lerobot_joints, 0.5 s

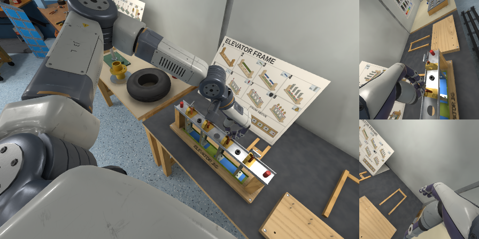R joints 117 89 -68 107 -86 102 -161, 392 -471 556, 0 0 -100, 100 0 0, 96, tips 15 -12 123, 21 106 124, 4 106 125, -13 107 122, -28 104 102. L joints 104 40 -121 114 94 -29 -4, 469 57 228, 0 1 -100, -30 95 1, 0, tips 16 -40 123, 23 -56 125, 6 -52 123, -9 -41 57, -21 -40 52. Torso joints 857. Base. Camera 112 40 701, 51 34 -79, 56 -83 0
{"right_j1.pos": 117.3, "right_j2.pos": 89.2, "right_j3.pos": -67.5, "right_j4.pos": 107.3, "right_j5.pos": -86.3, "right_j6.pos": 102.2, "right_j7.pos": -161.5, "right_grip.pos": 100, "right_thumb_x.pos": 15.0, "right_thumb_y.pos": -12.0, "right_thumb_z.pos": 123.1, "right_index_x.pos": 21.1, "right_index_y.pos": 105.7, "right_index_z.pos": 124.2, "right_middle_x.pos": 4.0, "right_middle_y.pos": 106.3, "right_middle_z.pos": 125.3, "right_ring_x.pos": -12.5, "right_ring_y.pos": 106.7, "right_ring_z.pos": 121.6, "right_little_x.pos": -28.1, "right_little_y.pos": 104.4, "right_little_z.pos": 102.2, "left_j1.pos": 104.3, "left_j2.pos": 39.7, "left_j3.pos": -121.2, "left_j4.pos": 113.7, "left_j5.pos": 93.9, "left_j6.pos": -29.0, "left_j7.pos": -3.8, "left_grip.pos": 0, "left_thumb_x.pos": 16.0, "left_thumb_y.pos": -40.1, "left_thumb_z.pos": 122.9, "left_index_x.pos": 23.2, "left_index_y.pos": -55.7, "left_index_z.pos": 124.8, "left_middle_x.pos": 5.7, "left_middle_y.pos": -52.3, "left_middle_z.pos": 123.1, "left_ring_x.pos": -9.4, "left_ring_y.pos": -40.8, "left_ring_z.pos": 57.3, "left_little_x.pos": -21.4, "left_little_y.pos": -40.4, "left_little_z.pos": 52.1, "t1.pos": 856.8, "forward.pos": 0.0, "left.pos": 0.0, "turn_left.pos": 0.0}

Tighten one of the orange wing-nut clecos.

{"right_j1.pos": 117.7, "right_j2.pos": 89.2, "right_j3.pos": -67.9, "right_j4.pos": 107.2, "right_j5.pos": -86.3, "right_j6.pos": 102.3, "right_j7.pos": -161.5, "right_grip.pos": 100, "right_thumb_x.pos": 14.9, "right_thumb_y.pos": -12.0, "right_thumb_z.pos": 123.1, "right_index_x.pos": 21.1, "right_index_y.pos": 105.6, "right_index_z.pos": 124.2, "right_middle_x.pos": 3.9, "right_middle_y.pos": 106.3, "right_middle_z.pos": 125.3, "right_ring_x.pos": -12.6, "right_ring_y.pos": 106.7, "right_ring_z.pos": 121.6, "right_little_x.pos": -28.1, "right_little_y.pos": 104.3, "right_little_z.pos": 102.2, "left_j1.pos": 86.4, "left_j2.pos": 35.3, "left_j3.pos": -97.5, "left_j4.pos": 95.1, "left_j5.pos": 120.5, "left_j6.pos": -63.9, "left_j7.pos": -69.4, "left_grip.pos": 0, "left_thumb_x.pos": 13.6, "left_thumb_y.pos": -44.2, "left_thumb_z.pos": 121.4, "left_index_x.pos": 22.6, "left_index_y.pos": -51.5, "left_index_z.pos": 123.8, "left_middle_x.pos": 5.6, "left_middle_y.pos": -51.3, "left_middle_z.pos": 122.2, "left_ring_x.pos": -10.0, "left_ring_y.pos": -43.4, "left_ring_z.pos": 55.2, "left_little_x.pos": -21.2, "left_little_y.pos": -40.6, "left_little_z.pos": 51.3, "t1.pos": 856.1, "forward.pos": 0.0, "left.pos": 0.0, "turn_left.pos": 0.0}
